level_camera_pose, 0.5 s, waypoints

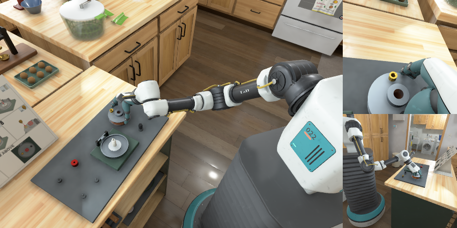R -176 760 611, -27 94 -21, -62 0 79, 84, tips 15 -2 125, 24 101 126, 6 94 125, -10 41 58, -21 40 53. Camera 798, 4 77 63, 100 -6 0
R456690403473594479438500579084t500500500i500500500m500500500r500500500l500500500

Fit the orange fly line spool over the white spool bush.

R456674398477594475426500567069t500520501i499491502m500487499r500501498l500500499
